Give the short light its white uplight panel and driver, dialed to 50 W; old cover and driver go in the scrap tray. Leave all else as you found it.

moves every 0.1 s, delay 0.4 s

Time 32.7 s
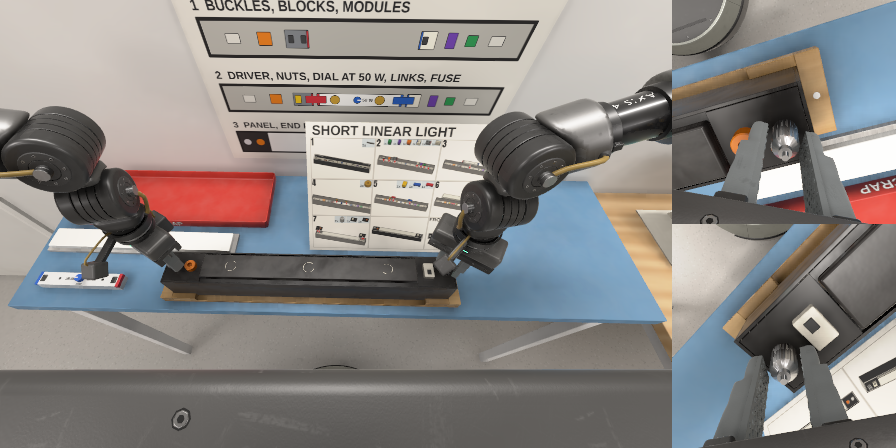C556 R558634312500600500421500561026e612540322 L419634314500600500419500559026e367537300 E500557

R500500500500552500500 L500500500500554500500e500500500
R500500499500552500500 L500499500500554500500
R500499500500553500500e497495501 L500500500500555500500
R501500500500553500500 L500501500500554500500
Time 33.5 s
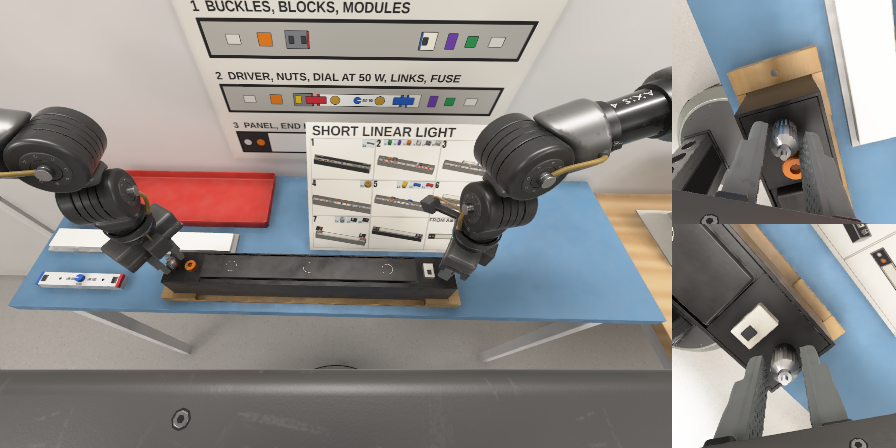C556 R558635312500600500558500581026e611539323 L419635314500600500560500580026e368538301 E500557

R500499500500553500500e496495501 L500500500500554500500
R500500500500552500500 L500500500500554499500
R500500500500552500500 L500500500500554499500
R500500499500553500500 L500500500500555500500e500498500
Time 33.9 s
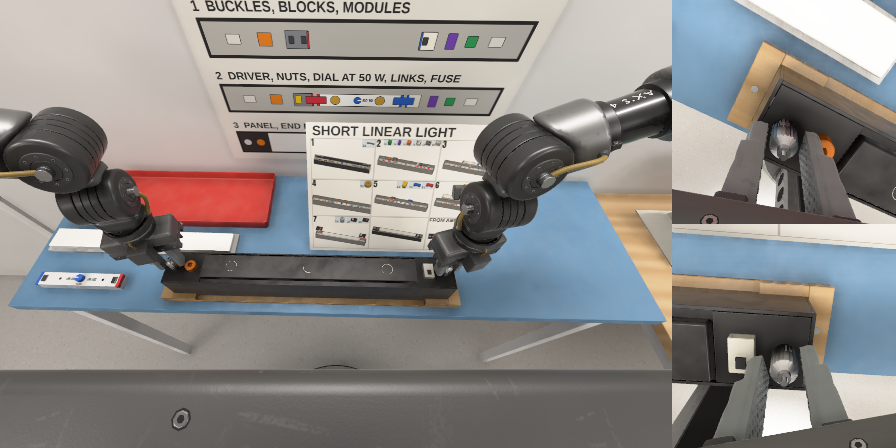C557 R558635312500600500598500518026e611538323 L419635314499600500599501514026e368537301 E500557

R501500500500552500500 L500500500500554500500
R501500500500552500500 L500500500500554500500
R500500500500553500500e496495501 L500500500500555500500
R499500499499553500500 L500500499500554500500
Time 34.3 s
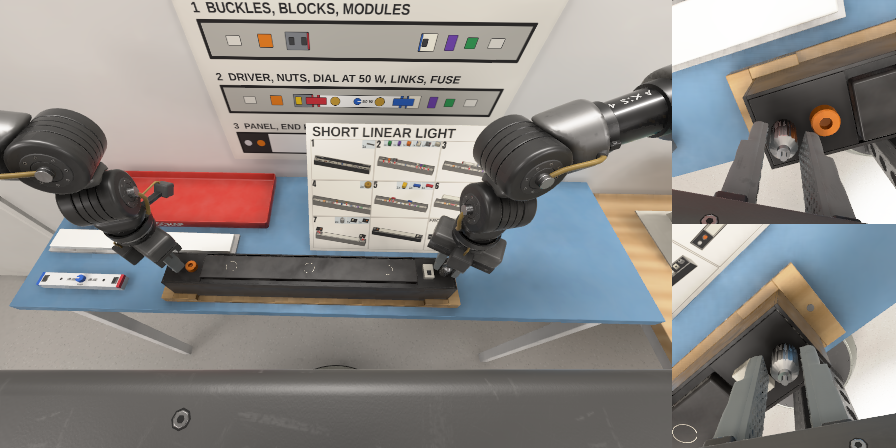C556 R558635312500600500583500445026e611538323 L419635314500600500580500440026e368538300 E500557

R500500500499553500500 L500500500500554500500e499497500
R500500500500548500484 L500500500500550500484
R500500500500528500500 L500499500500529500500
R500500500500503500500 L500499500500504500500
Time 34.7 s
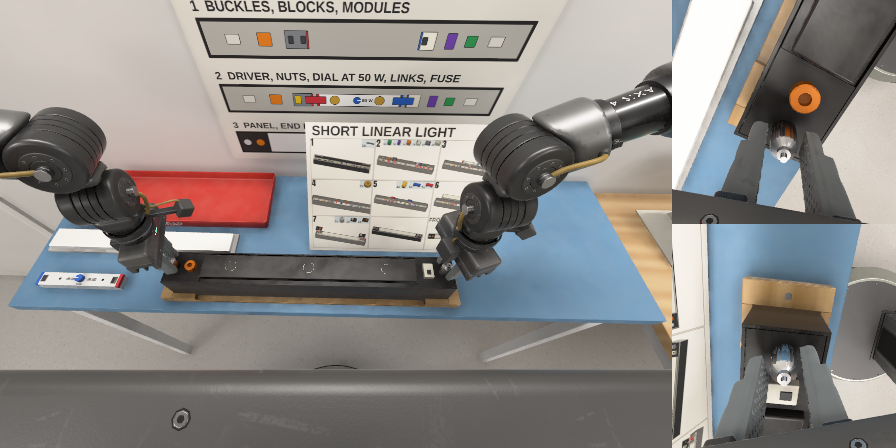C556 R558635312500600500522500402026e610537323 L419635314500600500513500401026e367537300 E500557

R500500500500477500500 L500500500500476500500
R500500500500458500500 L500500500500457500500e500500500
R500500500500449500500 L500500500500447500500
R500500500500447500500e499499500 L500500500500445500500e501498501
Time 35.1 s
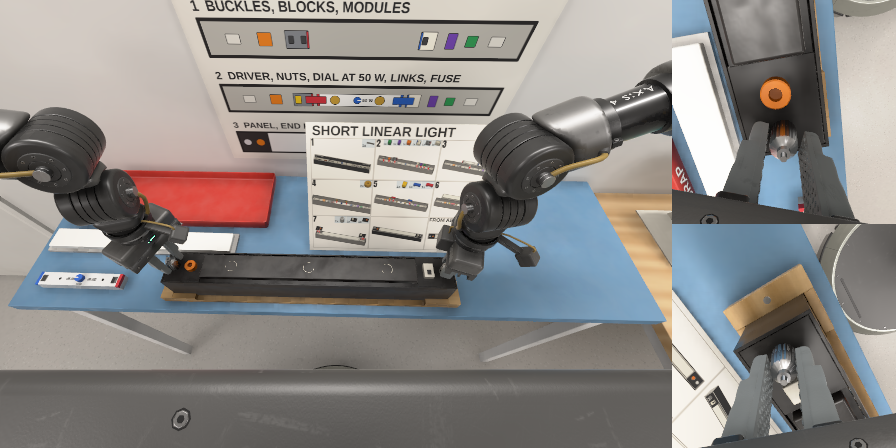C556 R558635312500600500469500405019e610536323 L419634314500600500460500409019e367537300 E500557

R500500500500447500500 L500500500500446500500
R500500500500447500500 L500500500500445500500
R500500500500447500500 L500500500500445500500
R500500500500447500500 L500500500500445500500e502500501
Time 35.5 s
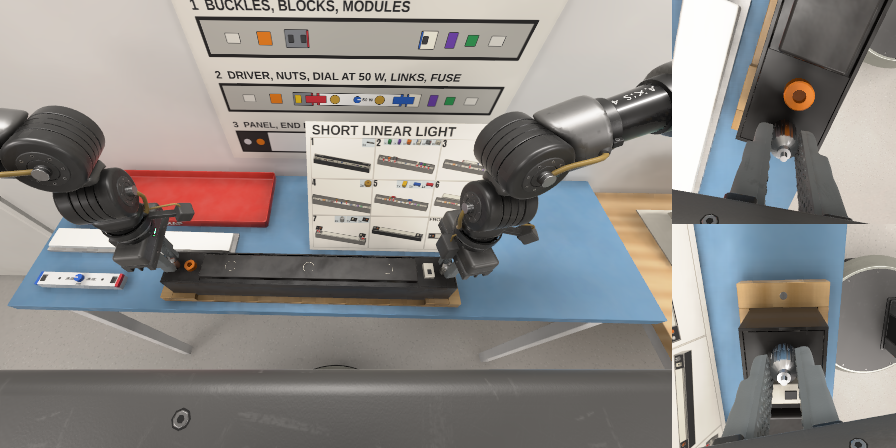C556 R558634312500600500528500404019e610537323 L419634314500600500520500402019e367537300 E500557

R500500500500447500500 L500500499500445500500
R500500500500447500500e500500500 L500500499500445500500
R500500500500447500500 L500500499500445500500e502498501
R500500500500447500500 L500500499500445500500
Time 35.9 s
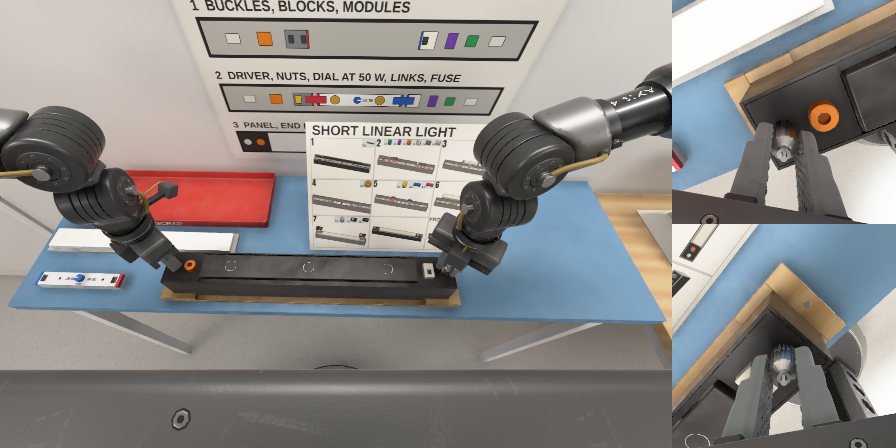C556 R558634312500600500587500450019e611537323 L419634314500600500583500445019e367537300 E500557

R500500500500447500500 L501501499500446500500
R500500500500447500500e500500500 L501501499500446500500
R500500500500447500500 L501501499500446500500
R500500500500448500500 L501501499500446500500e501500501
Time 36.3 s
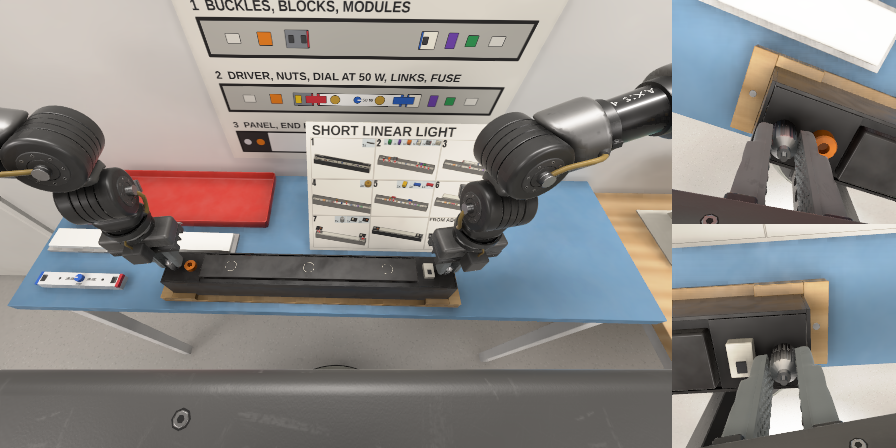C557 R558634312500600500597500525019e611538323 L419634314500600500598500521019e368537300 E500557

R500500500500447500500 L501501499500445500500
R500500500500448500500 L501501500500446500500
R500500500500448500500e501500499 L501501500500446500500e501500502
R500500500500447501500 L501501500500446500500
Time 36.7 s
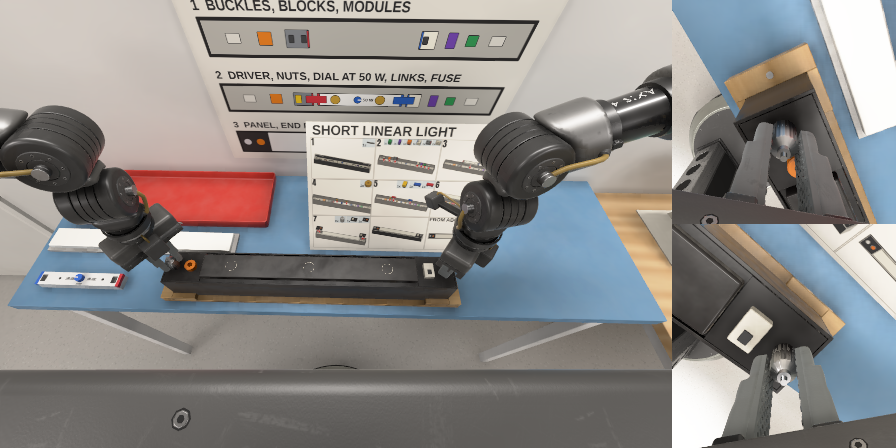C556 R558634312500600500552500585019e611538323 L419634314500600500554500584019e367537300 E500557

R500500500500447500500 L501501500500446500500
R500500500500447500500e500500500 L501501500500446500500e500498501
R500500500500447500500 L501501500500445500500
R500500500500447500500 L501501500500445500500
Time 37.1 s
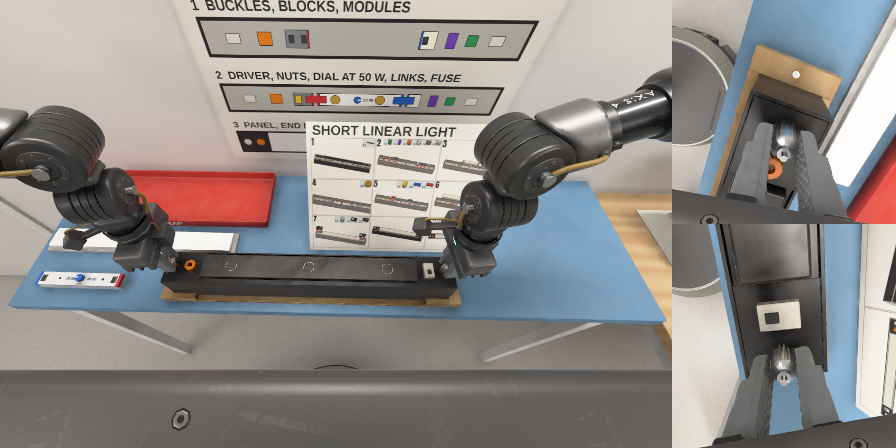C556 R558634312500600500479500598019e612539323 L419634314500600500478500598019e368537300 E500557

R500500500500447500500 L501501500500445500500
R500500500500451500500e500500500 L501501500500449500500e499500500
R500500500500468500500 L501501500500467500500
hold
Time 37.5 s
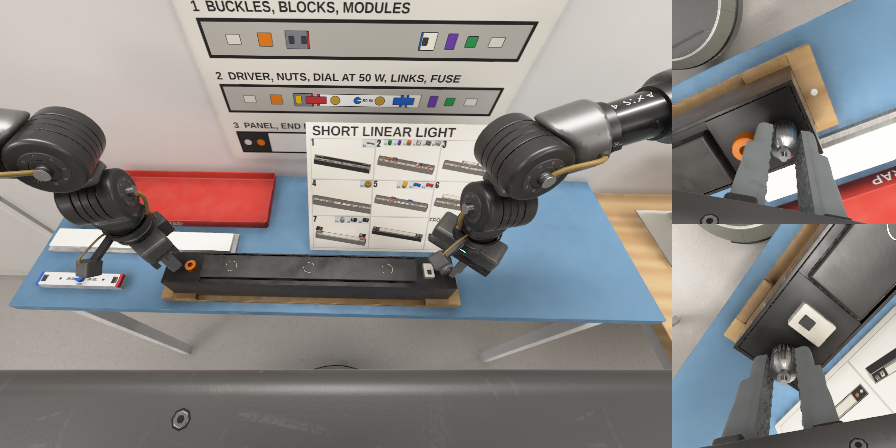C556 R558634312500600500417500556019e612539323 L419634314500600500415500553019e368537301 E500557

L500501500500498500500
hold
hold
R500500500500503500514 L501501500500503500514
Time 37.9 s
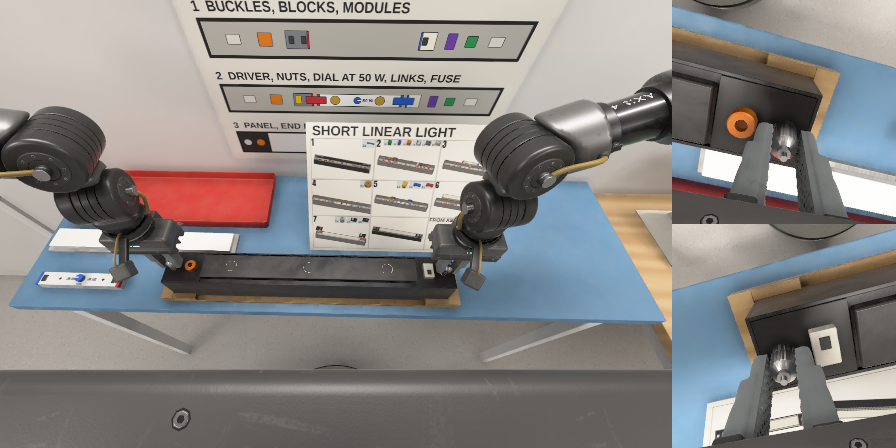C556 R558634312500600500400500502019e612540323 L419634314500600500400500497019e368537300 E500557

R500500500500509500507 L501501500500509500507
R500500500500526500500 L500501501500528500500
R500499500500543500500 L500500501500546500500e499498500
R500499500500553500500 L500500500500555500500
R500500500500555500500e501498500 L500499499500556500500
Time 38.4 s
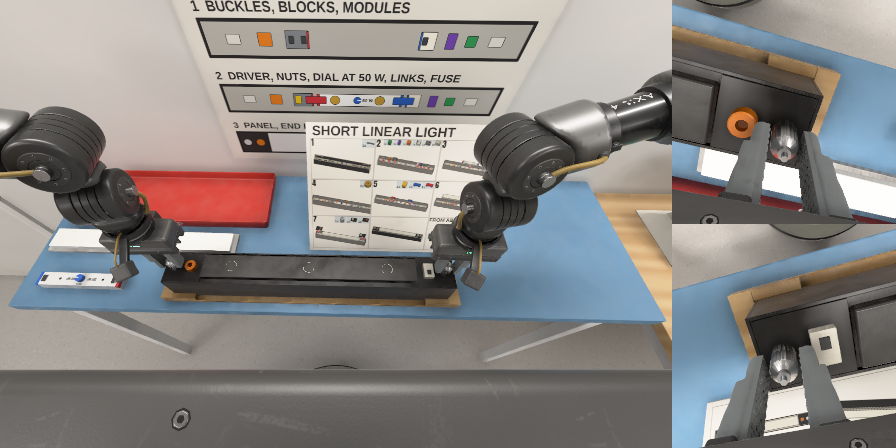C556 R558634312500600500400500505031e612540323 L419635314500600500400500499030e368537300 E500557

R500501499500554500500 L500500499500556500500
R500500500500554500500e499496500 L500500500500557500500e499499500
R500500500500554500500 L500500500500556500500
R500500500500555500500 L500500500500556500500
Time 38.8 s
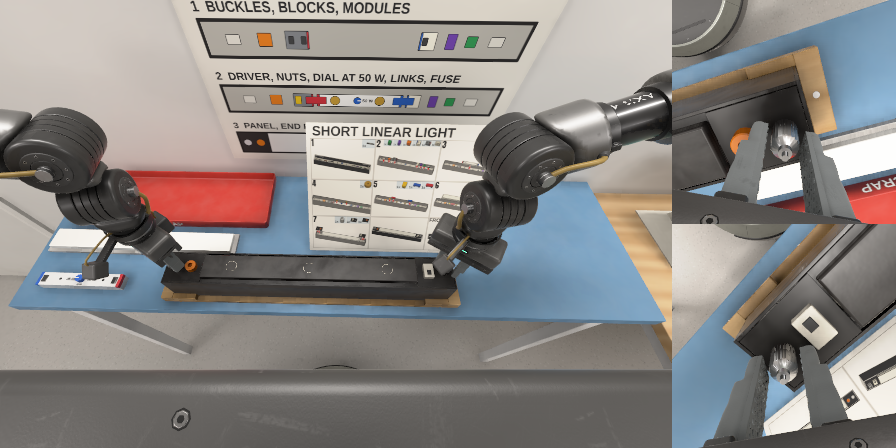C556 R558634312500600500422500563026e612540323 L419635314500600500420500560026e368537301 E500557

R500500500500554500500e499498500 L500500500500556500500e499499500
R500500500500555500500 L500500500500557500500
R500499500500554500500 L500499500500556500500
R500500499500555500500e499498500 L500500500500557500500e499499500
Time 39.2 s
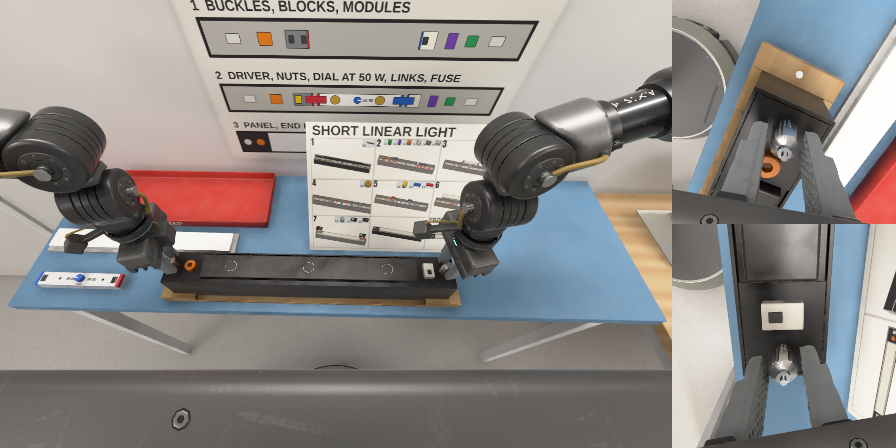C556 R558634312500600500490500599026e612539323 L419634314500600500489500599026e368537300 E500557

R501500500500555500500 L500500500500556500500
R500500500500555500500 L500500500500557500500
R500500500500555500500e498497501 L500500500500557500500e501499500
R500500499500554500500 L500500500500557500500
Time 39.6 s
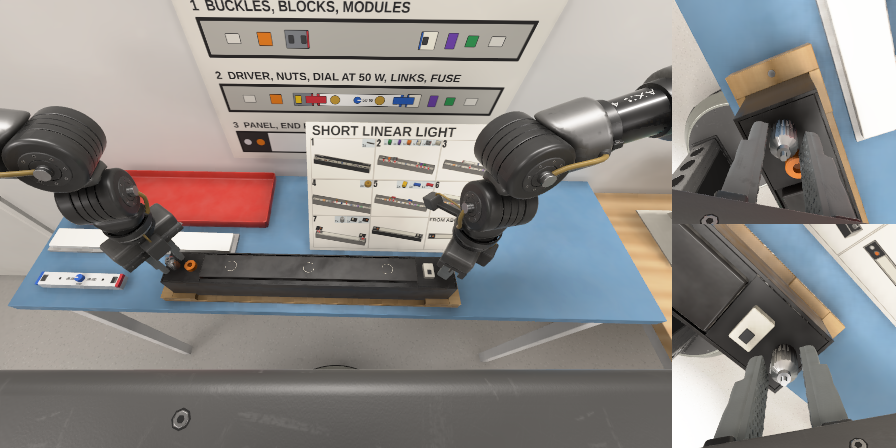C556 R558634312500600500564500577026e611538323 L419634314500600500566500575026e368537300 E500557

R500499500500554500500 L500500500500556500500
R500500500500554499500 L500500500500556500500e498500499
R500500500500555499500 L500500500500556500500
R500500500500555500500e498497501 L500500500500557500500e499497499
